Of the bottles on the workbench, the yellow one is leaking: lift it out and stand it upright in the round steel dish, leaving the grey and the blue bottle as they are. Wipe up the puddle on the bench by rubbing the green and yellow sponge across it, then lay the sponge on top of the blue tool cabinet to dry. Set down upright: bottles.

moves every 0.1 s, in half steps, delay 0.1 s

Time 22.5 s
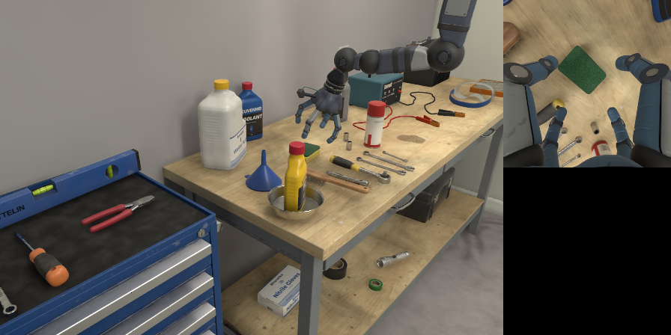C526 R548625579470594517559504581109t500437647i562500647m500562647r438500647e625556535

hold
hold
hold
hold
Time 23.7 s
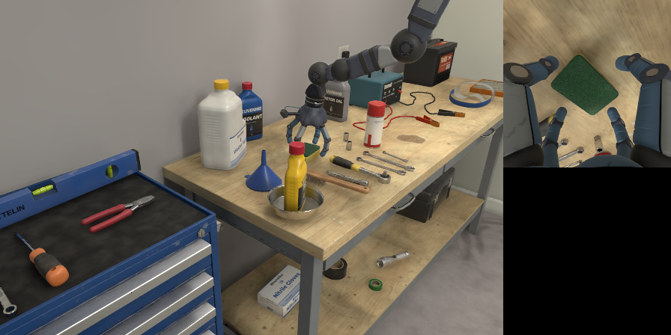C526 R544641579490599506559502581107t500439647i562500647m500562647r438500647e606552546

R504518498t500510500i489500500m500489500r510500500
Ri488500500m500489500r511500500
Rt500505500i488500500m500488500r511500500
Rt500508500i488500500m500488500r512500500
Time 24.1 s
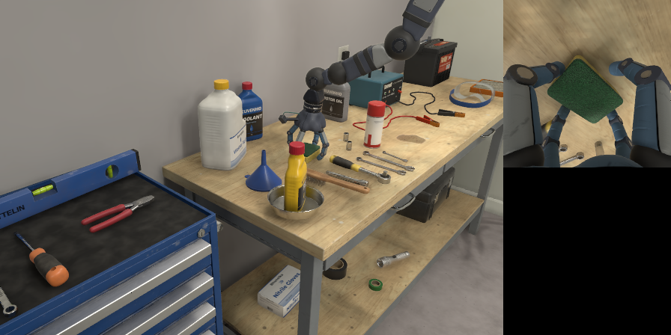C526 R544645579491599505559501581089t500448647i550500647m500553647r449500647e602551547

Rt500511500i488500500m500488500r512500500
Rt500512500i488500500m500487500r512500500
Rt500499499i488500499m500500499r512500499
Rt500504499i496500499m500495498r504500499
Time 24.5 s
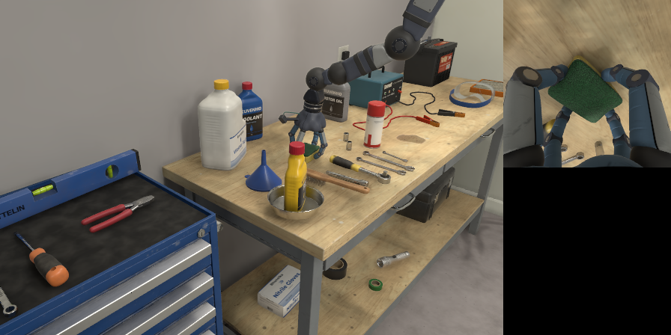C526 R544645579491599505559501581076t500454647i536500647m500546648r462500647e602551547

Rt500509498i492500497m500488497r509500497
Rt500513498i490500497m500484497r510500497
Rr510500497
hold
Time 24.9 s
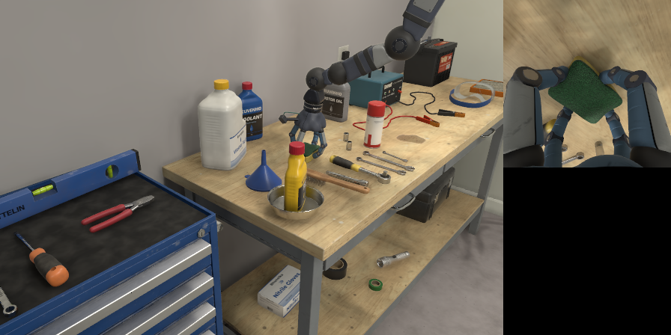C526 R544645579491599505559501581069t500457647i533500646m500543646r465500646e602551547

Rt500508499m500489498r508500498
Ri493500498
R500498500i493500498m500489498r508500498
R500488500501500502500t500508498i492500498r508500498
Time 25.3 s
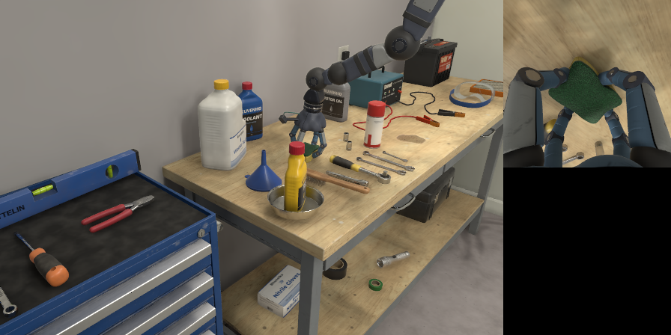C526 R544644579491599506559501581065t500459647i531500646m500540646r467500646e602551547

R504474498502500504500m500489498
R515454495504500509500r508500498
R529440491508502516500
R558440482511504524500
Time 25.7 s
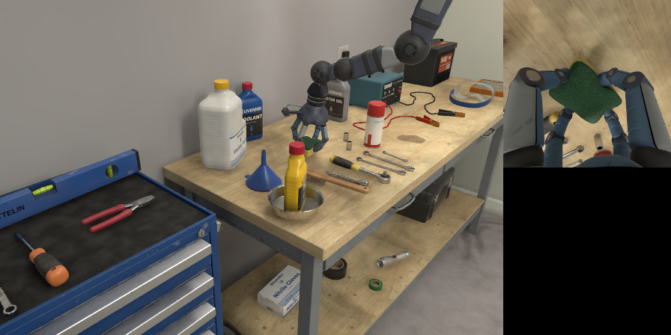C526 R547635578484598509559502581063t500460646i530500646m500539646r468500646e613555542

R579444474515504528500
R594454469516506530500
R597464468515508528500i493500498
R601476466512510521500
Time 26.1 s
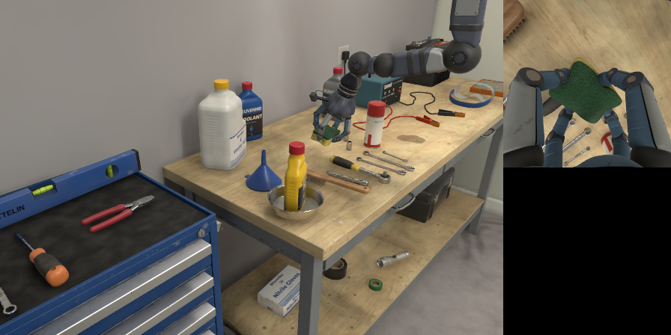C526 R564625572465592520561506579063t500460646i530500646m500539646r469500646e642555525

R601488466508510512500
R589494469504510505500m500490498
R575496472502510499500
R555498481499508498500
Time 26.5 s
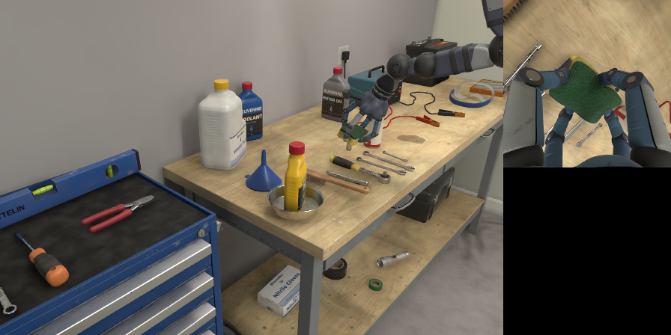C526 R583623565463589526567506574063t500460646i530500646m500539646r469500646e659548512

R537500489499506498500
R517500494
hold
hold
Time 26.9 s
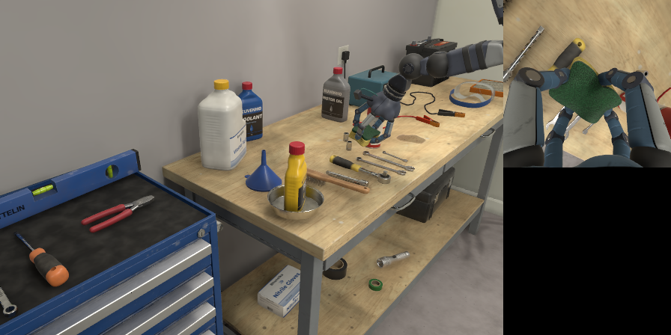C526 R588623563464589527569506572062t500460646i530500646m500539646r469500646e661545508

hold
B500499500
B498492497
B495480492
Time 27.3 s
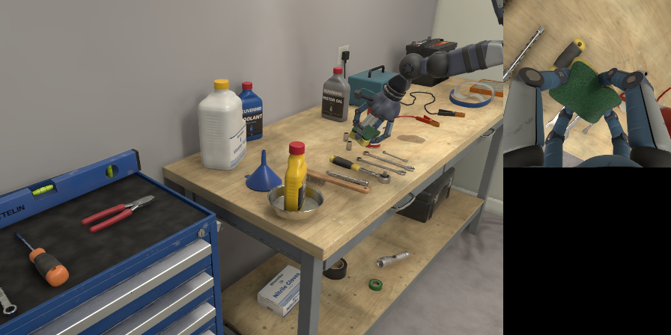C526 R588623564464589527569506572062t500460646i530500646m500539646r469500646e662545508

B492466486
B489455480
B487446477
B486441475
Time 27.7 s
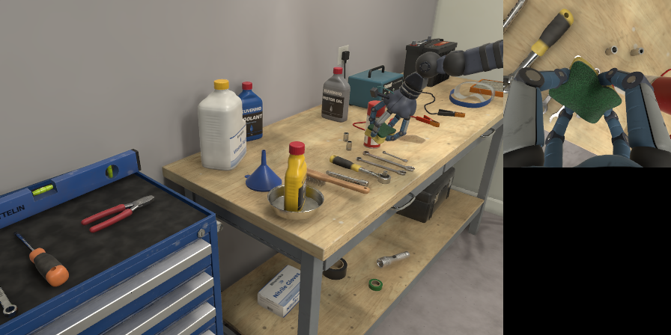C526 R605623569465589528572506569062t500460646i530500646m500539646r469500646e673546510

B485440475
B486444476
B488451478
B490460482
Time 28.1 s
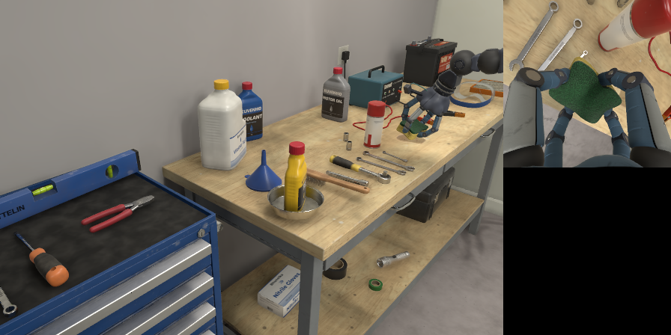C526 R633623576467589531577506564062t500460646i530500646m500539646r469500646e696546512

B493472488
B497487494
hold
Ri493500498
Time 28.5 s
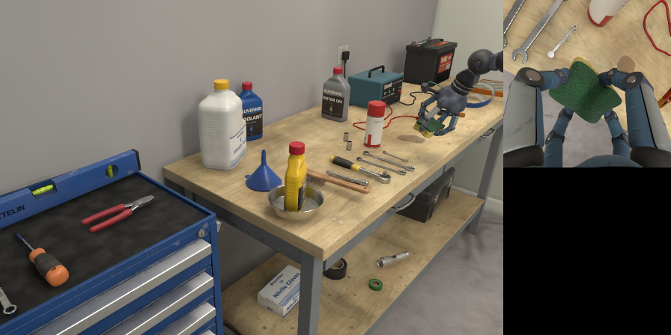C526 R644623578468589532579506561062t500460646i530500646m500539646r469500646e708545513

hold
hold
hold
R502506508499504498500
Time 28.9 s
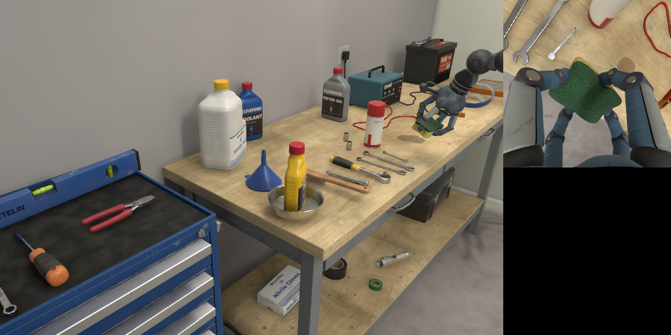C526 R644623578468589532579506561062t500460646i530500646m500539646r469500646e708546513

R505514515496508495500
R508524527492514493500
R511534537489518490500
R511546552485522487500
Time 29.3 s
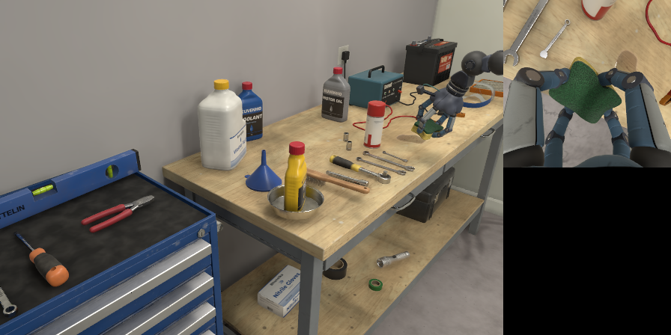C526 R646628584476592530584505553062t500460646i530500646m500539646r469500646e701549516

R512554558480524485500
R506562559476520482500
R499564554474514481500
R491552551478508486500
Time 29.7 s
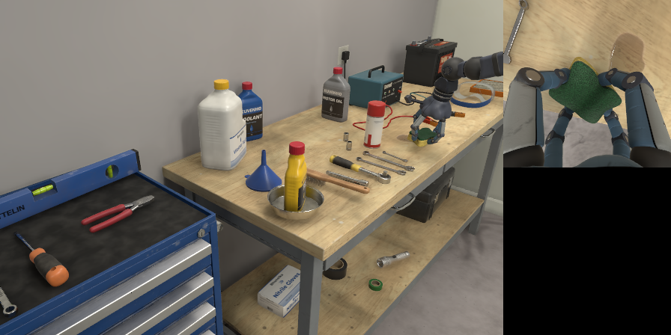C526 R648639594489598519591503541062t500460646i530500646m500539646r469500646e690554526

R487534552485506492500
R482516561491506495500
R477504573496508497500
R476502580500506500500t500507499
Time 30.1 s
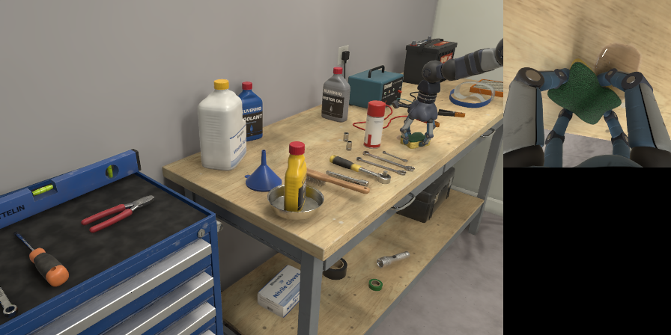C526 R645646606495600509593502536062t500461646i529500645m499539646r469500646e678556545

R476502582502506499500
R477500579502506499500r508500498
R480500576503506501500i494500498m501490498
R499502558501508502500i493500498
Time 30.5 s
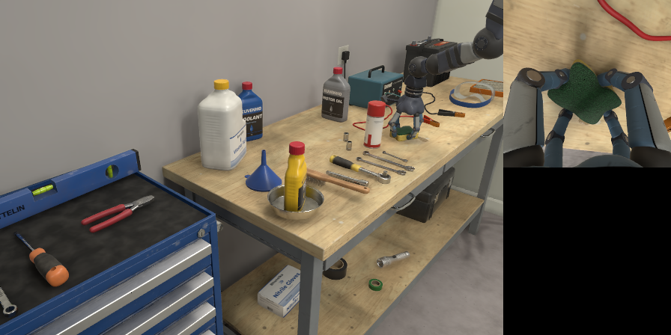C526 R640646624496599509595501531061t500461646i529500645m499539646r469500646e669553565

R518502543500510500500t500507498
R534502521502512499500
R543502502502512499500
R540502468500508500500
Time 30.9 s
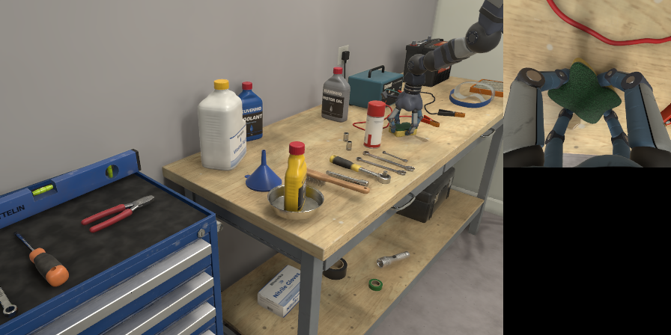C526 R645646630496599510597501524060t500461646i529500645m500538646r469500646e669552569

R531502444
R526504424
R525502417499498498500
R526504413499496498500
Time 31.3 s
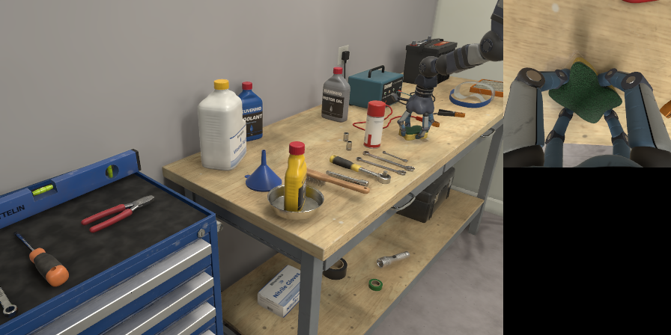C526 R650645619496599510597502522060t500462646i529500645m500538646r470500646e674555558

R525502416500496500500
R522492424504496503500
R518482434508496503500
R514466449516498506500
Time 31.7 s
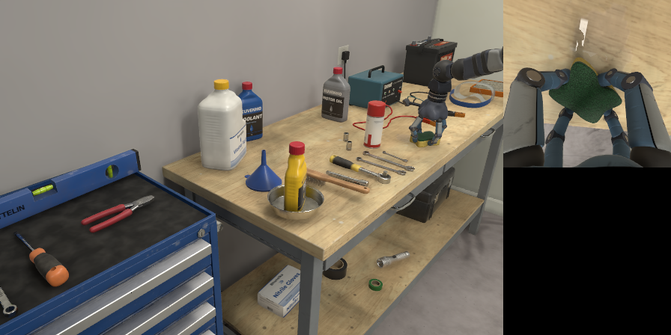C526 R655644601495599513597502525060t500462646i529500646m500538646r470500646e682556536

R511456462519498509500
R509462472517498508500
R505472482513498505500
R502486490
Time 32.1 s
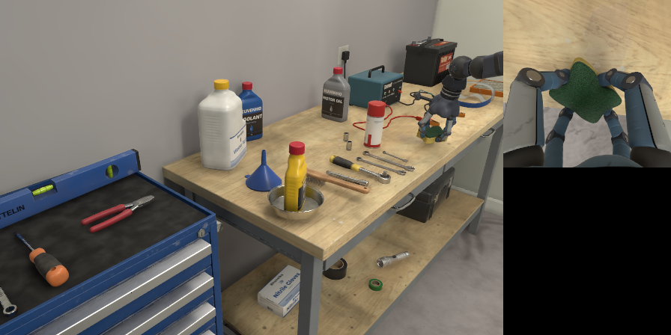C526 R657636596490597524596503527060t500462646i529500646m500538646r469500646e687554524

hold
hold
R500500500
R500498500501500502500
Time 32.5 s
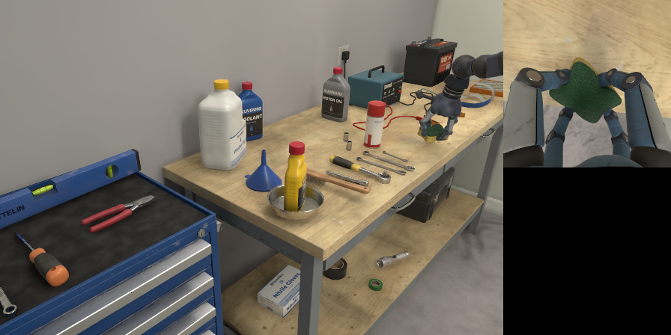C526 R657635595490596525596503527060t500462646i529500646m500538646r469500646e689553521

R499490494504500503500
R497480484508496503500
R485466476511488506500
R469456472512480507500
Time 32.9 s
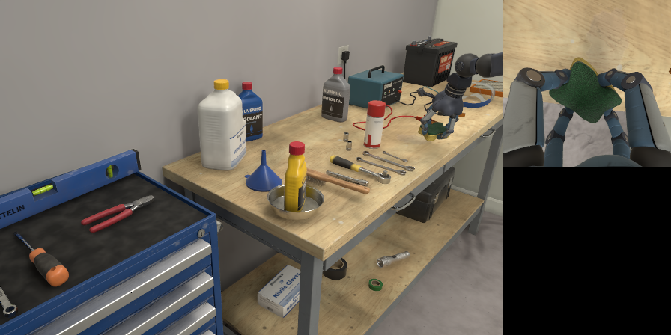C526 R656632593487595529595504529060t500462646i529500646m500538646r469500646e690552518

R452450469510472507500
R439448469508466507500
R428448470505464506500
R424448469505464506500
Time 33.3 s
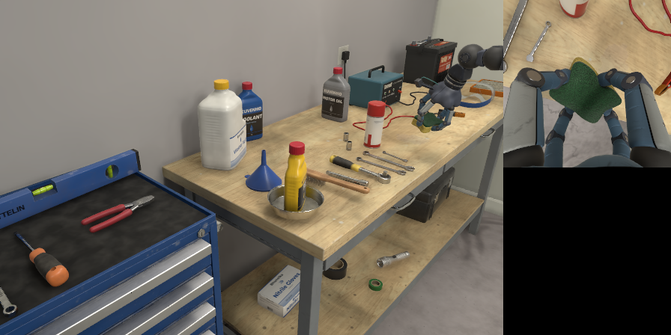C526 R643620586474592531585506552060t500462646i529500646m500538646r469500646e702549516

R418446470506464508500
R417448464505464511500
R416450462507468514500
R418454461506472517500
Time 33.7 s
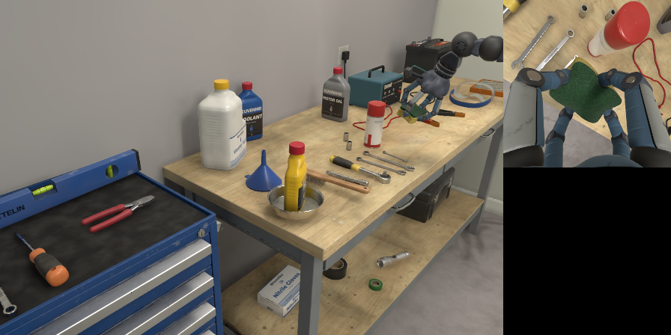C526 R626609579460588527568509572060t500462646i529500646m500538646r469500646e706550525

R417462464506474517500
R414470467503478516500
R408478473501480511500
R398480475498482505500
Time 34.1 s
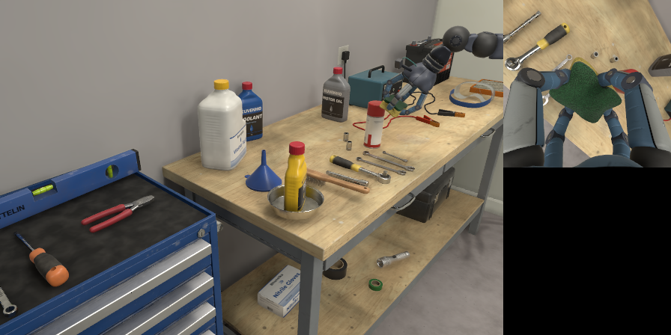C526 R610602573448583523556513582060t500462646i529500646m500538646r469500646e705552532

R392480478498484501500
R395482479496486497500
R403484481496490497500
R416486486496492497500
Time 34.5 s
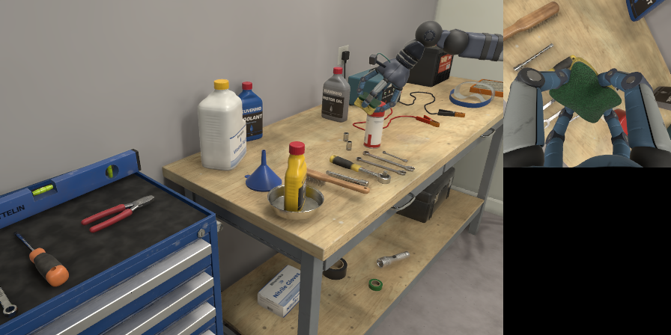C526 R585598568446583515546514588060t500462646i529500646m500538646r469500646e682556542

R439490489496494497500
R460494494
R482498495500498500500
hold
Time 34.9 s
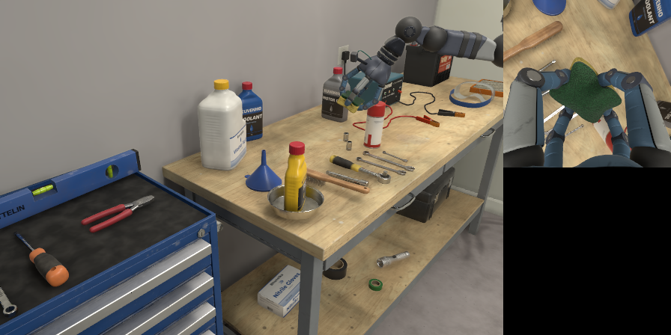C526 R575596566447584512543515589060t500462646i529500646m500538646r469500646e673556544

hold
R500500500
hold
B500504501
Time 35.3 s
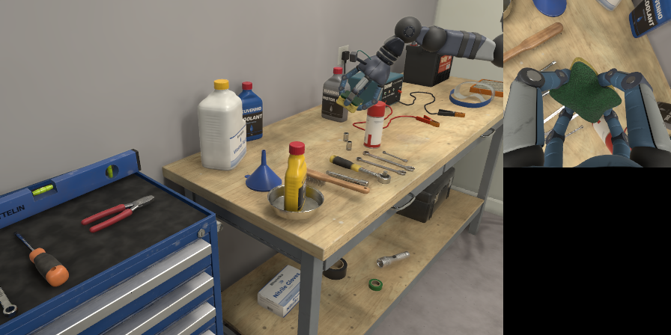C526 R575597566447584512543514589060t500462646i529500646m500538646r469500646e673556544

B499510503
B498518505
B496525506
B495532508
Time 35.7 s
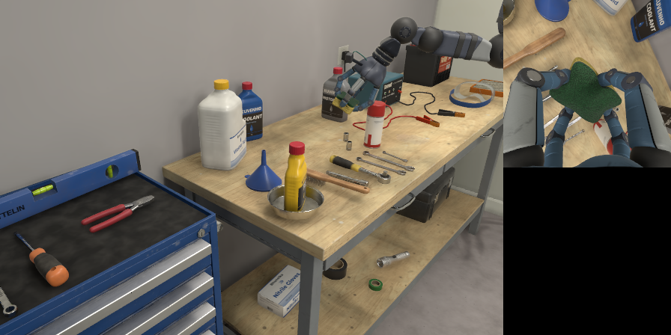C526 R569597562447584511542514590060t500462646i529500646m500538646r469500646e667556541

B495538510
B494544511
B493549513
B492555514
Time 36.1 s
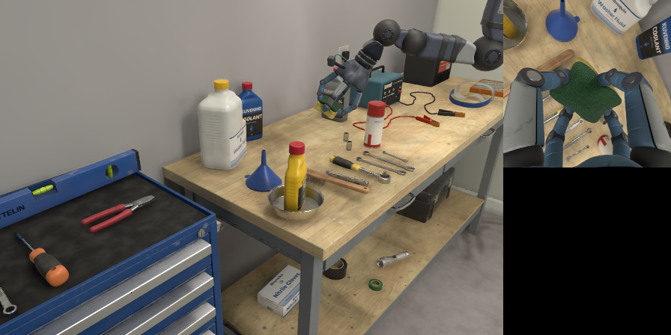C526 R552597550446584510539515591060t500462646i529500646m500538646r469500646e650556532

B492559515
B491563516
B490566518
B489569518
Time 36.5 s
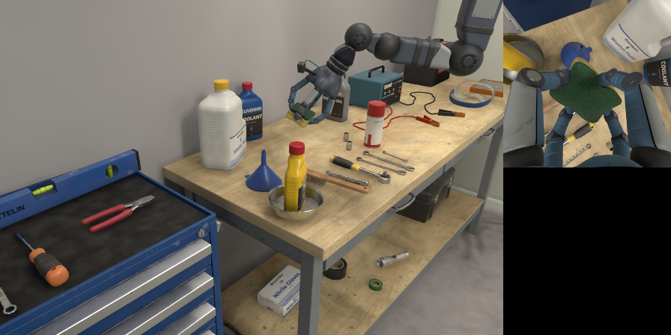C526 R528597532446584507534515593060t500462646i529500646m500538646r469500646e627556519

B489571519
B489573519
B490573519
B490572519
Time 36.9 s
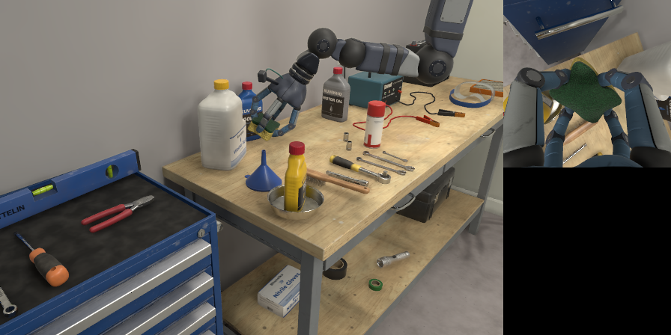C526 R501596508445584504529515595060t500462646i529500646m500538646r469500646e601556501

B490571518
B489570518
B490568518
B490564517
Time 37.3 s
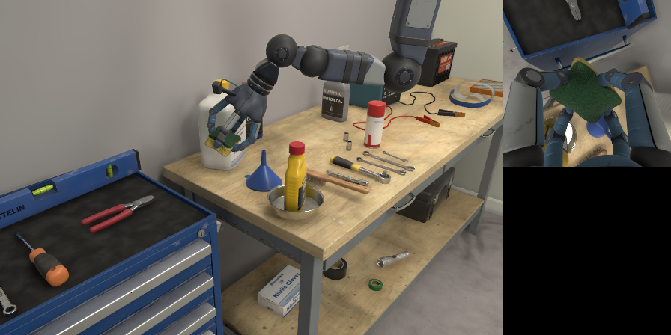C526 R476597485445584501524515596060t500462646i529500646m500538646r469500646e576556483

B491560515
B492556514
B493551514
B494546512
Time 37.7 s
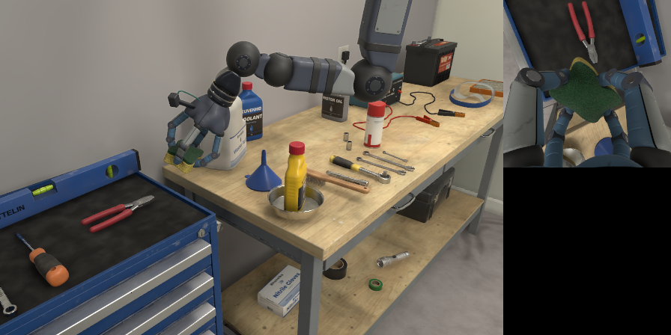C526 R459596467445584499520514597060t500462646i529500646m500538646r469500646e561556471

B494540510
B495533509
B496526507
B498520505
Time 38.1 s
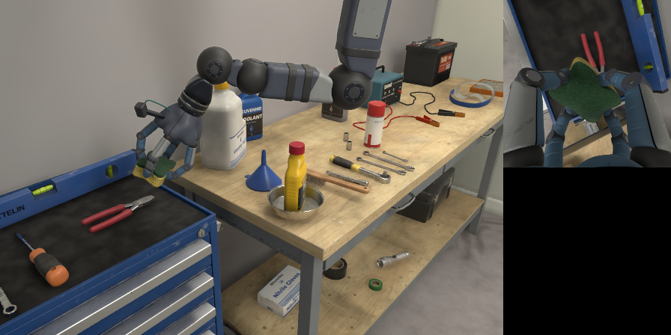C526 R446597453445584497517514597060t500462646i529500646m500538646r469500646e548556459

B499513503
hold
hold
hold
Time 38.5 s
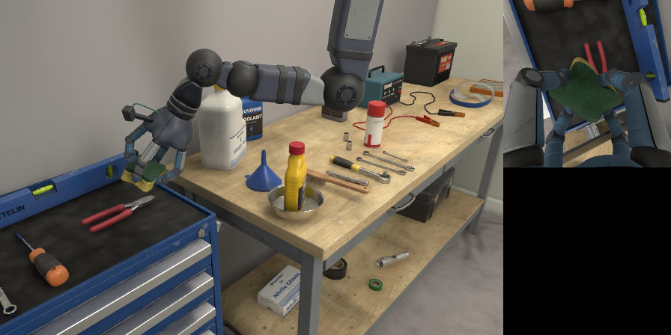C526 R443597449445584497517514598060t500462646i529500646m500538646r469500646e543556455

hold
hold
R498506490501498497500
R494514478501494493500
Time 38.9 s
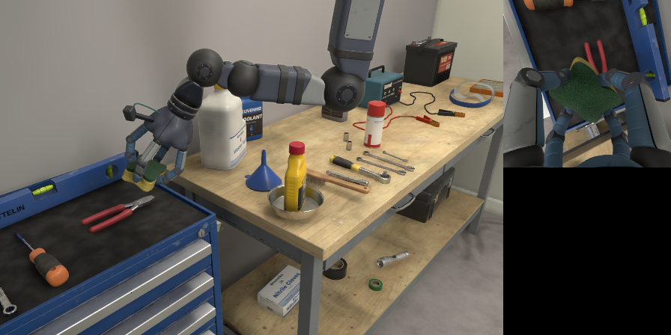C526 R443597449446584497517514598060t500462646i529500646m500538646r469500646e543556455

R488526466500492487500
R483536459501490479500
R477546456503488474500
R473554462503490470500
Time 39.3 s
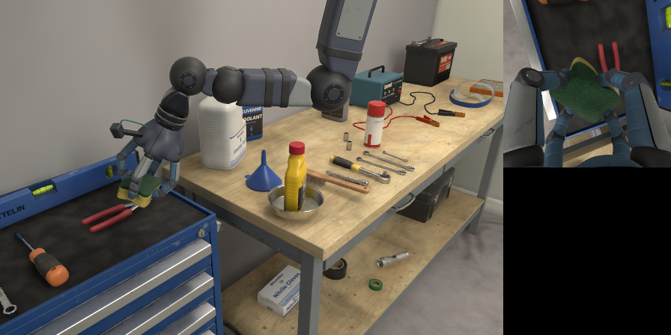C526 R440605440459591495511511599060t500462646i529500646m500538646r469500646e532554453

R475560474504496467500
R474560488506498466500
R480560494505498469500
R486558498503500474500
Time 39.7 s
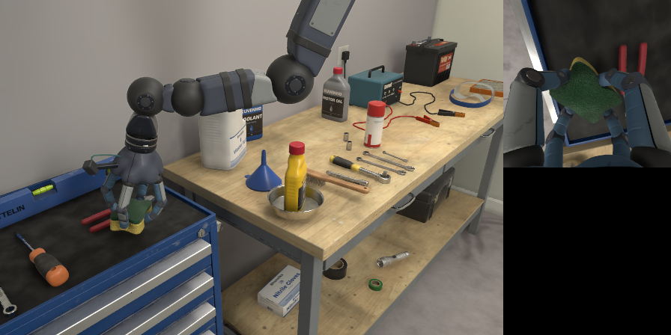C526 R435618437481598497510505599060t500462646i529500646m500538646r469500646e512547449

R496548500503502483500
R498532501501500493500
R503518501t500502499i500500499m500495498r501500499
Rt500494501i512500501m500505500r489500501
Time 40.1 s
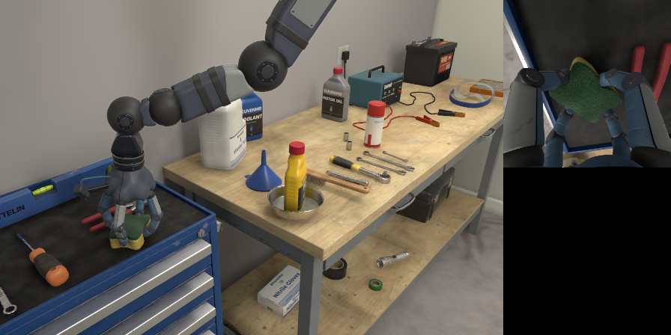C526 R434625437489599498511503599060t500462646i529500646m500538646r469500646e505543448

Rt500489501i520500501m500511500r481500501
Rt500490500i519500500m500511500r482500500
Rt500493500i514500500m500508500r487500500
Ri506500500r495500500
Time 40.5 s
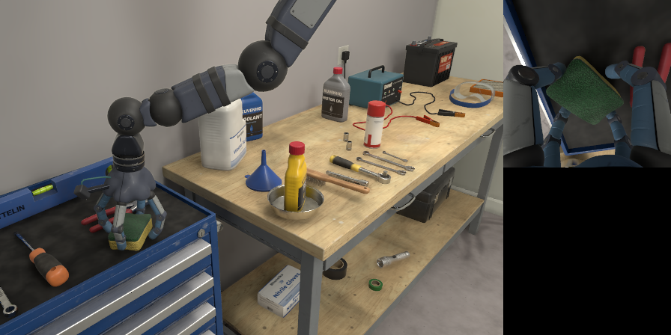C526 R434625437489599498511503599085t500449647i548500646m500551647r452500647e504543448

Rt500499500i501500500r497500500
Ri498500500r501500500
Rt500505499i493500499m500493499r507500499
Rt500508499i489500499m500488499r511500499
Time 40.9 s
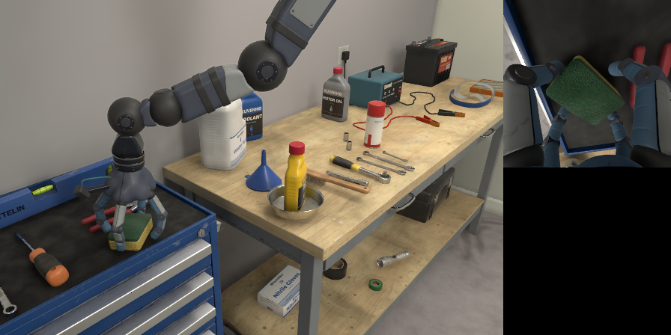C526 R434625437489599498511503599091t500447647i550500646m500554647r450500646e504543448

R500502500t500508499m500488499
Rt500507499
Rt500506500
Rm500495500r501500500
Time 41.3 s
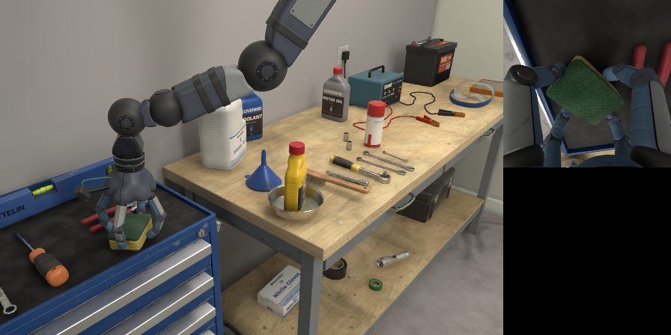C526 R435626437489599498511503599079t500452646i541500646m500547646r460500646e504543448

R500498500t500504500i501500500r500500501
R500488500t500499500i505500501m499500500r495500501
R502474499t500491500i514500501m500508500r486500501
R504454500499500503500t500487500i519500501m500513500r480500500
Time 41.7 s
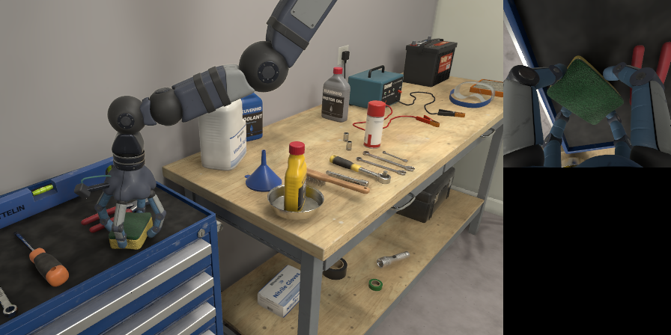C526 R435624437489599498511503599082t500451647i543500646m500549647r458500646e505543448

R507442501497500508500t500488500i516500500m500512500r483500500
R518442505497500517500
R527448505496500524500t500498500
R536452505496500529500i502500500m500501500
